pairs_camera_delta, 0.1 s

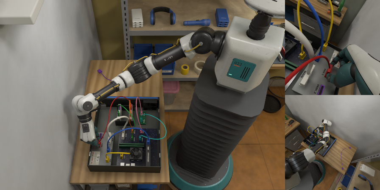R -221 234 1198, 26 59 76, 1 79 -62, 10, tips 13 30 124, 16 64 125, 6 45 63, -10 43 55, -22 42 50. Base. Camera 1215, 0 -59 -81

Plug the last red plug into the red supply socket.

position x=+7 y=+1 z=+2 rotation rx=-0.8 ry=-1.0 rz=-1.4 grip=-10 thumb thumb_x=+2 thumb_y=+11 thumb_z=-3 index index_x=+1 index_y=-11 index_z=-3 middle middle_x=+0 middle_y=+0 middle_z=+1 ring ring_x=+0 ring_y=+0 ring_z=+0 little little_x=+0 little_y=+0 little_z=+0 | base forward=+0 left=+0 turn_left=+0.0
